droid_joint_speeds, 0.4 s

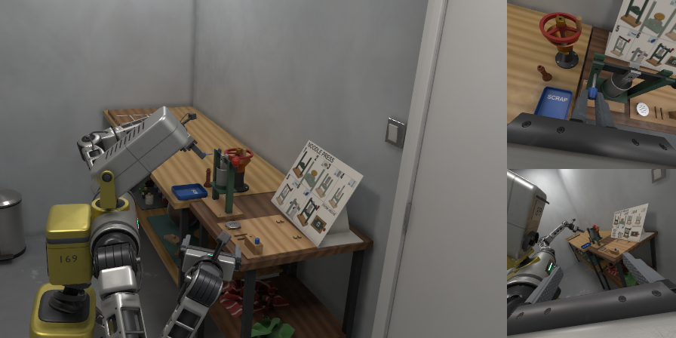R joints 7 50 48 124 -40 86 -17, 275 -269 1110, 25 97 -7, 95 -26 -15, 110. L joints 61 110 -46 93 -79 62 -1, 388 610 1036, 68 14 -72, 19 -98 -1, 14. Torso joints 295. Base. Camera 41 -1432 1746, 25 91 -34, 97 -24 7

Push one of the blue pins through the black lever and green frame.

[0.00, 0.00, 0.00, 0.00, 0.00, 0.00, 0.00, 0.00, -0.08, -0.16, 0.14, -0.13, -0.11, 0.07, 0.01, 1.00, 0.000, 0.000, 0.000, 0.000]
